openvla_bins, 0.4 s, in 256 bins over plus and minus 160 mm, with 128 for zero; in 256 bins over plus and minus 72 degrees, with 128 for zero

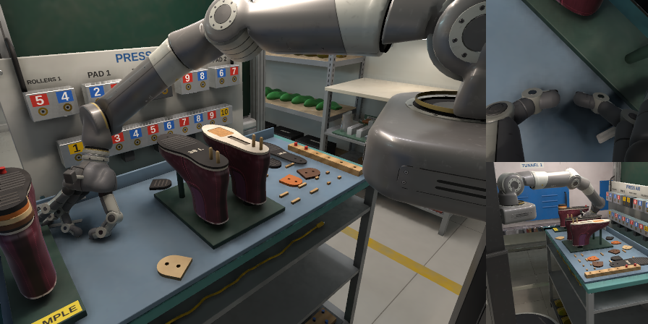R -371 174 729, -10 99 -8, -99 -9 11, 18, tips 0 -22 158, 30 123 159, 0 20 160, -30 127 155. Base. Camera 479, -2 -91 -42

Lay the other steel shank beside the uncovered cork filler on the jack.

152 125 134 133 128 126 31 128 128 128 128 128 128 128 128 128 128 126 129 128 128 128
